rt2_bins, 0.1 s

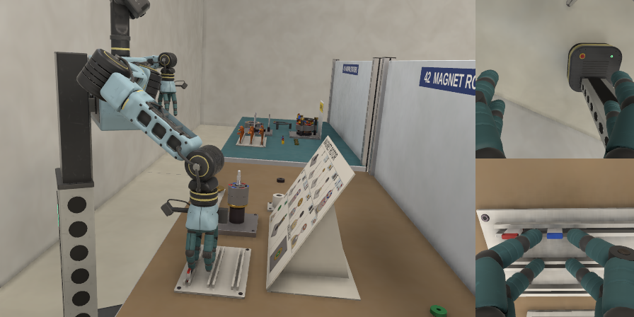R 104 -670 882, 0 0 -100, 50 86 0, 25, tips 19 -20 131, 19 20 131, -19 20 131, -19 -20 131. L 309 350 1076, 0 0 -100, 0 -100 0, 112, tips 19 66 131, 19 -66 131, -19 -66 131, -19 66 131. Base. Camera -195 -1451 1314, 42 88 -23, 91 -42 5

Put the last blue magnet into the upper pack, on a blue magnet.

0 128 128 128 128 128 128 203 128 131 128 128 126 128 128 126 128 128 130 128 128 128 128 128 128 128 0 128 128 128 128 128 128 128 128 128 128 128 128 128 128 128
